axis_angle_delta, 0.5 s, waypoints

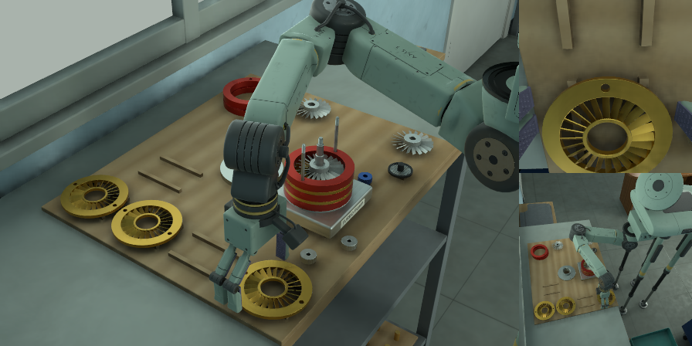R 484 301 22, 0 0 -100, -4 -100 0, 120. Base. Camera 23 911 780, 48 -65 -59, -81 -59 -1

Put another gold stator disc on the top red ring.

position: -1.0 -0.1 -0.4; rotation: 0.48 -0.87 -0.10 0.1
